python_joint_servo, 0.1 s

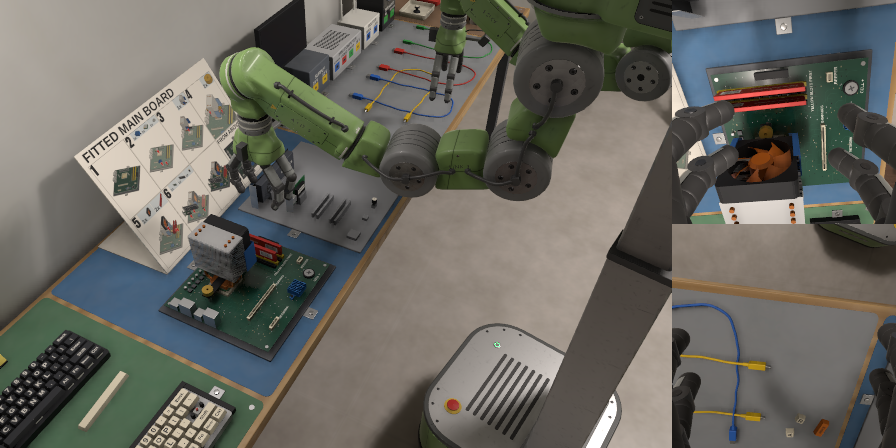R joints 6 -18 77 58 112 157 -4, 479 -236 160, 0 0 -100, -34 94 0, 126, tips 18 -74 147, 18 74 147, -18 74 147, -18 -74 147. L joints 21 7 57 54 105 165 87, 526 368 182, 1 0 -100, -100 -7 -1, 72, tips 18 45 147, 18 -43 146, -18 -43 146, -18 42 146. Torso joints 747. Base. Camera -148 957 930, 46 -56 -69, -78 -63 -2
right.servo_j([0.097, -0.322, 1.338, 1.011, 1.952, 2.742, -0.065])
right.gripper.move(0.126)
right.move_thumb(0.018, -0.074, 0.147)
right.move_index(0.018, 0.074, 0.147)
right.move_middle(-0.018, 0.074, 0.147)
right.move_ring(-0.018, -0.074, 0.147)
left.servo_j([0.369, 0.129, 0.994, 0.949, 1.832, 2.880, 1.526])
left.gripper.move(0.072)
left.move_thumb(0.018, 0.045, 0.147)
left.move_index(0.018, -0.043, 0.146)
left.move_middle(-0.018, -0.043, 0.146)
left.move_ring(-0.018, 0.042, 0.146)
torso.move(0.747)
base.move(0.000, 0.000, 0.000)

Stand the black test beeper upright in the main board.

right.servo_j([0.097, -0.322, 1.338, 1.012, 1.953, 2.742, -0.064])
left.servo_j([0.312, 0.023, 1.049, 1.000, 1.830, 2.882, 1.537])
left.gripper.move(0.042)
left.move_thumb(0.018, 0.026, 0.145)
left.move_index(0.018, -0.016, 0.142)
left.move_middle(-0.018, -0.017, 0.142)
left.move_ring(-0.018, 0.016, 0.142)
